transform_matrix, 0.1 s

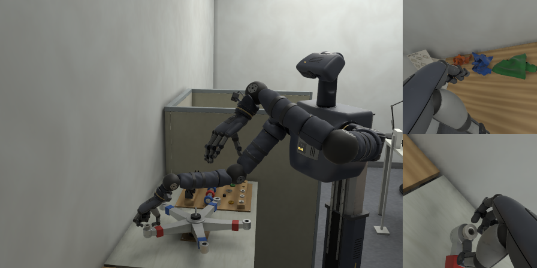R 674 -335 847, 1 1 -100, 95 -32 0, 19, tips 17 23 106, 17 71 108, 6 43 74, -10 40 65, -21 40 59. L 547 96 1279, 0 0 -100, -100 0 0, 96, tips 15 12 123, 21 -106 124, 4 -106 125, -13 -107 122, -28 -104 102. Base. Camera 1134 1150 1672, -42 -87 -26, -90 43 0
right matrix: 0.322 0.947 0.007 0.674 0.947 -0.322 0.010 -0.335 0.012 0.003 -1.000 0.847; gripper: 0.019; thumb: 0.017 0.023 0.106; index: 0.017 0.071 0.108; middle: 0.006 0.043 0.074; ring: -0.010 0.040 0.065; little: -0.021 0.040 0.059
left matrix: 0.000 -1.000 -0.001 0.547 -1.000 0.000 0.000 0.096 0.000 0.001 -1.000 1.279; gripper: 0.096; thumb: 0.015 0.012 0.123; index: 0.021 -0.106 0.124; middle: 0.004 -0.106 0.125; ring: -0.013 -0.107 0.122; little: -0.028 -0.104 0.102
base: 0.000 0.000 0.000

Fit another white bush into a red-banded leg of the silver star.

right matrix: 0.319 0.948 0.001 0.674 0.948 -0.319 0.007 -0.336 0.007 -0.002 -1.000 0.847; little: -0.021 0.039 0.060
left matrix: 0.000 -1.000 0.000 0.546 -1.000 0.000 0.000 0.096 0.000 0.000 -1.000 1.280
